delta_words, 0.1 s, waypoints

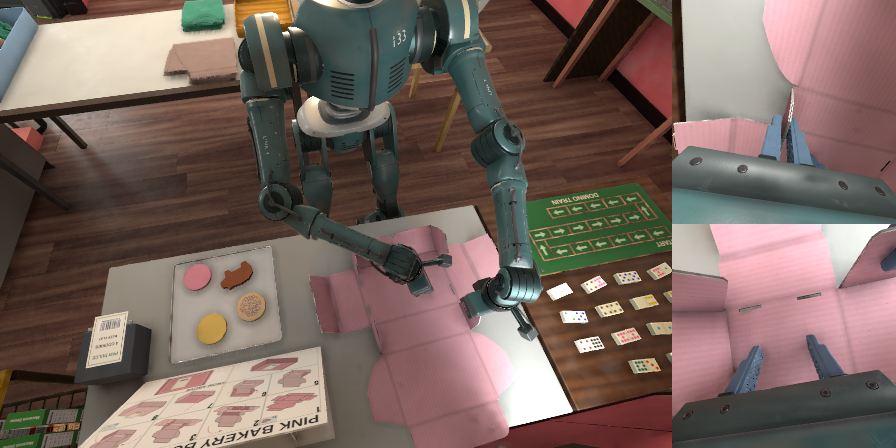R 227 812 292, 47 88 13, 28 -1 -96, 59. L 328 774 196, -1 100 3, -96 -1 -27, 9. Base. Camera 831, -1 87 49, 100 1 0

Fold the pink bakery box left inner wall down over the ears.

R left 2 down 9 away 3 tipaway 0 open 1 L right 1 down 1 near 1 tipaway 0 close 3 B500500500
